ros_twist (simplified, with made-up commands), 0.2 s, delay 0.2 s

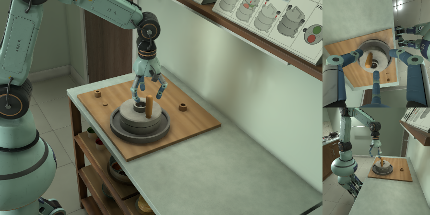R 377 -191 1104, 1 -1 -100, -66 75 -1, 70, tips 0 -43 147, 37 21 146, -37 22 147. Base. Camera -262 -1056 1803, 52 63 -57, 80 -60 6

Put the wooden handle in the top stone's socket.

finished: true
